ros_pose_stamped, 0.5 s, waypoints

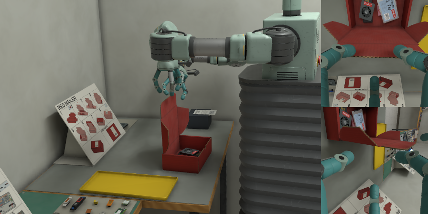R 540 -182 1036, -21 82 -53, 43 57 70, 72, tips 0 -44 147, 38 23 147, -38 22 146. L 503 1 1091, 0 -5 -100, -53 84 -4, 67, tips 0 42 146, 36 -21 147, -35 -20 147. Base. Camera -121 1614 1520, 37 -89 -28, -93 -37 -5
right_pose: {position: {x: 0.5402, y: -0.1823, z: 1.0357}, orientation: {x: -0.148, y: -0.863, z: -0.440, w: 0.199}}
right_gripper: {position: 0.0724}
right_thumb: {thumb_x: 0.0000, thumb_y: -0.0442, thumb_z: 0.1466}
right_index: {index_x: 0.0383, index_y: 0.0225, index_z: 0.1469}
right_middle: {middle_x: -0.0382, middle_y: 0.0218, middle_z: 0.1463}
left_pose: {position: {x: 0.5033, y: 0.0014, z: 1.0912}, orientation: {x: 0.278, y: -0.960, z: 0.022, w: 0.006}}
left_gripper: {position: 0.0667}
left_thumb: {thumb_x: 0.0000, thumb_y: 0.0416, thumb_z: 0.1464}
left_index: {index_x: 0.0360, index_y: -0.0207, index_z: 0.1468}
left_middle: {middle_x: -0.0355, middle_y: -0.0204, middle_z: 0.1469}
base: {forward: 0.0000, left: 0.0000, turn_left: 0.000}

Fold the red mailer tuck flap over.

right_pose: {position: {x: 0.5397, y: -0.1819, z: 1.0360}, orientation: {x: -0.149, y: -0.863, z: -0.439, w: 0.199}}
right_thumb: {thumb_x: 0.0000, thumb_y: -0.0439, thumb_z: 0.1466}
right_index: {index_x: 0.0383, index_y: 0.0216, index_z: 0.1468}
right_middle: {middle_x: -0.0384, middle_y: 0.0219, middle_z: 0.1463}
left_pose: {position: {x: 0.4988, y: 0.0012, z: 1.0652}, orientation: {x: 0.279, y: -0.960, z: 0.022, w: 0.006}}
left_gripper: {position: 0.0478}
left_thumb: {thumb_x: 0.0000, thumb_y: 0.0322, thumb_z: 0.1464}
left_index: {index_x: 0.0269, index_y: -0.0155, index_z: 0.1469}
left_middle: {middle_x: -0.0264, middle_y: -0.0150, middle_z: 0.1469}
base: {forward: 0.0000, left: -0.0001, turn_left: 0.000}
